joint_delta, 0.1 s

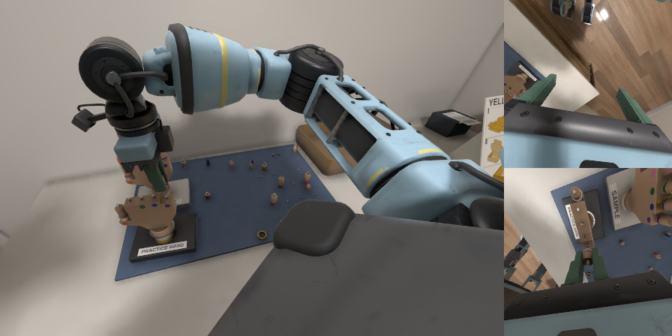R joints 132 40 -88 102 -79 98 14, 503 -190 202, 0 0 -100, 75 -66 0, 16. L joints 143 40 -62 119 130 -115 93, 322 173 366, 0 0 -100, 0 100 0, 110. Torso joints 375. Base. Head -52 40. Camera 177 -67 487, 47 -61 -64, -79 -61 0

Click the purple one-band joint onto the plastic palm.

R491499496500494496500484
